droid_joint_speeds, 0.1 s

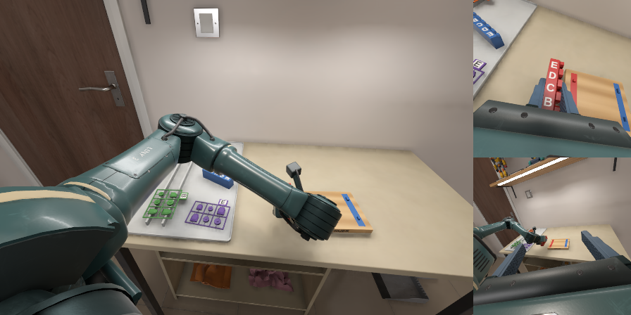R joints 5 34 64 138 -61 90 -13, 282 -301 342, 64 76 -7, 77 -64 1, 110. L joints 84 28 -105 113 -146 104 122, 501 158 70, 65 43 -62, 56 -83 1, 26. Torso joints 317. Base. Head 35 35. Camera 101 51 482, 67 47 -57, 58 -82 0

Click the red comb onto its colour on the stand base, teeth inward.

[0.00, 0.00, 0.00, 0.00, 0.00, 0.00, 0.00, 0.00, -0.01, -0.07, 0.01, -0.11, 0.00, -0.03, -0.02, 1.00, 0.000, 0.000, 0.000, 0.00, 0.00, 0.00]
